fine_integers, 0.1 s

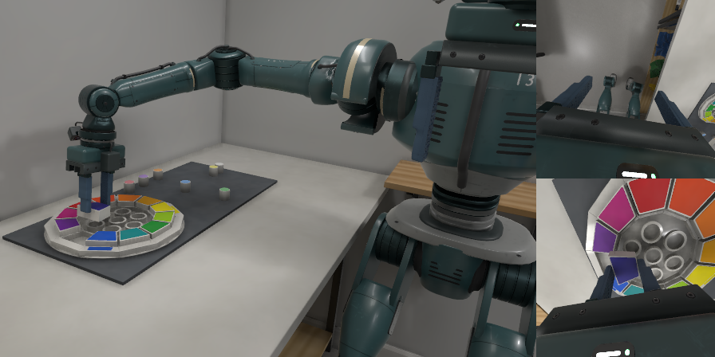R 361 -640 860, 12 2 -99, -98 -12 -12, 41. L 478 51 1126, 0 0 -100, 0 -100 0, 110. Base. Camera 874 62 1215, -82 -48 -32, -52 85 7
36121,-64016,85972,-22797,20135,-1196,4116,47757,5110,112638,-31413,8,-9,11000,0,0,0

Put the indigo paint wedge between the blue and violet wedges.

40318,-62997,85070,-22601,20310,-1332,3122,47764,5117,112633,-31417,6,3,11000,3,3,-1
